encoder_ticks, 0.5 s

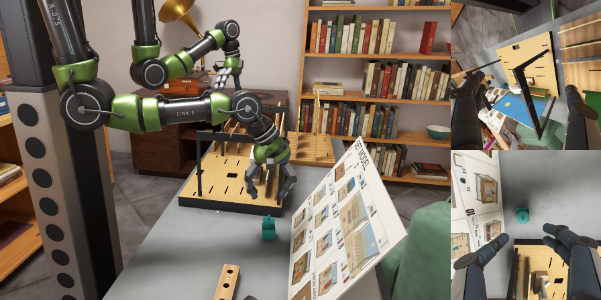R joints -19 1 92 -8 -55 -166, 514 -82 105, -2 1 -100, -99 -13 2, 55, tips 0 -36 145, 12 35 146, -12 35 146. L joints 47 -7 125 7 -106 -151, 318 379 249, 0 -56 -83, 36 77 -52, 126, tips 0 75 146, 12 -74 147, -12 -75 147. Torso joints 783. Base. Camera 564 -845 529, -19 91 -38, 98 21 0
1831,2059,3099,1955,1422,164,55,0,-36,145,12,35,146,-12,35,146,2585,1966,3469,2131,846,326,126,0,75,146,12,-74,147,-12,-75,147,783,0,0,2048

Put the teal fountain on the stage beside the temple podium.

1840,2066,3023,1926,1494,193,55,0,-37,145,12,36,146,-12,35,146,2585,1966,3469,2131,846,326,126,0,75,146,12,-74,147,-12,-74,147,783,0,0,2048
